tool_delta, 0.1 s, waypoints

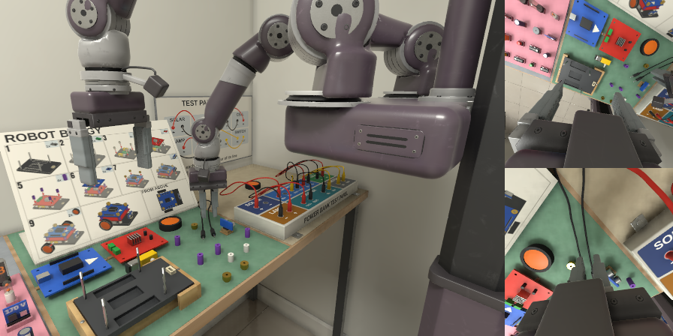R -116 319 683, 0 100 0, 97 0 26, 19. L -222 125 437, -1 100 0, 47 0 88, 94. Base. Camera 358, 0 27 96, 100 -1 0

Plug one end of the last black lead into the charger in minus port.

R496501518500500500494 L500500500 B500499500
